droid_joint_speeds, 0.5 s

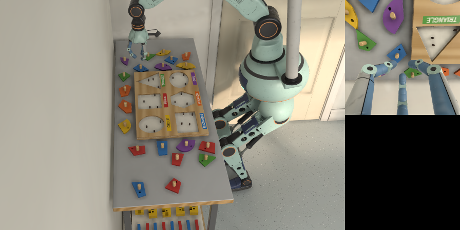R joints 9 34 85 2 51 -68, 537 -85 846, 0 0 -100, 52 85 0, 30, tips 0 -23 147, 20 12 147, -20 12 147. Torso joints 198. Base. Camera 568 1567 1952, -9 -74 -67, -99 11 1

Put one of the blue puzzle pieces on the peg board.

[0.05, 0.12, -0.12, 0.02, 0.00, 0.03, 0.79, 0.000, 0.000, 0.000, 0.000, 0.000, 0.000, 0.000, 0.000, 0.000, 0.000, 0.000, 0.000, 0.000]
